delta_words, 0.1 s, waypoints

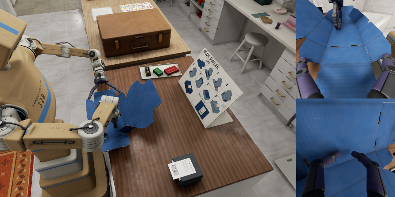R -186 980 704, -4 93 37, -12 -37 92, 27, tips 0 -21 145, 0 23 146. L -278 970 887, 26 42 -87, -96 0 -28, 126, tips 0 97 132, 0 -101 130. Base. Camera 1865, 0 75 67, 100 -1 0

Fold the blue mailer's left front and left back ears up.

R left 1 down 9 near 1 tipaway 1 open 17t500483504i500501499 L away 1t500505495i500499499 B501500500
